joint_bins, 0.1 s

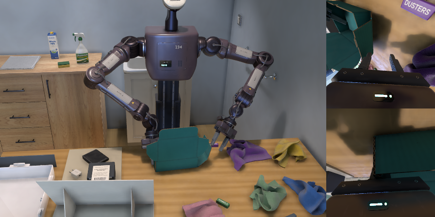R joints 72 39 -117 104 -21 -50 123, 509 -107 23, 63 8 -78, -13 99 0, 9. L joints 27 76 -62 114 -21 -5 122, 460 214 77, 47 -51 -72, -9 78 -62, 53. Torso joints 821. Base. Camera 1869 -144 1067, -88 5 -48, 5 100 1

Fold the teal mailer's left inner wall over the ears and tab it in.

128 128 128 128 128 128 128 17 124 117 126 130 139 111 123 123 128 128 128 128
